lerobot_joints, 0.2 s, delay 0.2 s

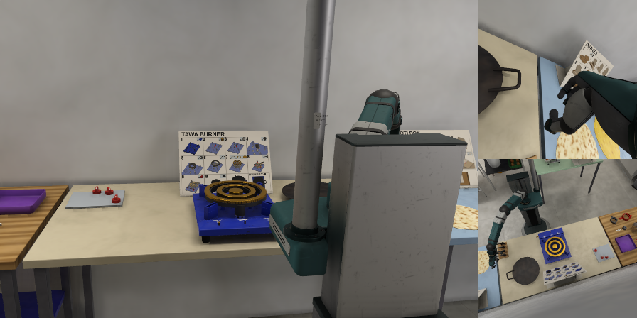R joints 35 64 47 31 0, 707 -442 1009, 2 -1 -100, 81 -58 2, 17, tips 17 24 107, 17 69 108, 6 44 74. Torso joints 708. Base. Camera -839 460 1464, 95 -17 -26, -17 -98 3
{"j1.pos": 35.4, "j2.pos": 63.9, "j3.pos": 47.2, "j4.pos": 30.6, "j5.pos": 0.1, "grip.pos": 18, "thumb_x.pos": 16.6, "thumb_y.pos": 24.4, "thumb_z.pos": 106.6, "index_x.pos": 17.2, "index_y.pos": 69.3, "index_z.pos": 107.7, "middle_x.pos": 6.3, "middle_y.pos": 43.5, "middle_z.pos": 74.0, "t1.pos": 708.1, "forward.pos": 0.0, "left.pos": 0.0, "turn_left.pos": 0.0}

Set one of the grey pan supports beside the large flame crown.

{"j1.pos": 35.3, "j2.pos": 63.8, "j3.pos": 47.3, "j4.pos": 30.6, "j5.pos": 0.1, "grip.pos": 18, "thumb_x.pos": 16.8, "thumb_y.pos": 23.7, "thumb_z.pos": 106.4, "index_x.pos": 17.4, "index_y.pos": 69.6, "index_z.pos": 107.7, "middle_x.pos": 6.3, "middle_y.pos": 43.6, "middle_z.pos": 74.1, "t1.pos": 708.1, "forward.pos": 0.9, "left.pos": 0.0, "turn_left.pos": -1.9}
